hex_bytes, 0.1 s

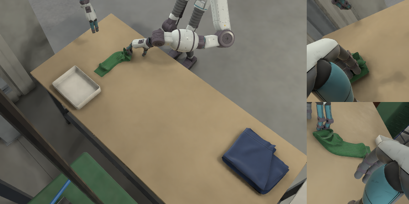R -440 1542 1457, 0 100 0, 28 0 -96, 50, tips 21 23 153, 30 93 154, 6 93 154. L -148 1645 1301, -17 99 2, 97 17 -15, 65, tips 21 -15 153, 30 -101 155, 6 -101 154. Base. Camera 1677, -2 88 48, 100 2 0

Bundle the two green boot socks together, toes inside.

8008008008008008009418008008008008008008008008008027E180480080080072A800800800800800800800800800800800800
